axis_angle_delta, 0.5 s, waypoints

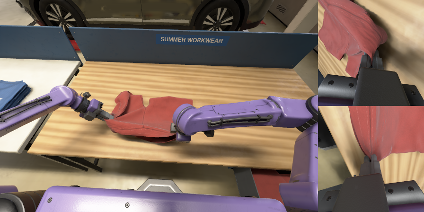R 354 -77 942, 20 -1 -98, 98 -2 20, 4. L 425 262 925, 1 -61 -80, -23 77 -59, 7. Base. Head 3 54. Camera 123 4 1474, 58 3 -81, 5 -100 0

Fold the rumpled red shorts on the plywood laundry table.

right position: 0.0 -0.1 -1.8; rotation: -0.72 0.69 -0.07 0.1; gripper: 0.1
left position: 0.0 0.1 -2.9; rotation: 0.69 0.52 -0.49 4.2; gripper: 0.6
base: 0.0 0.0 0.0
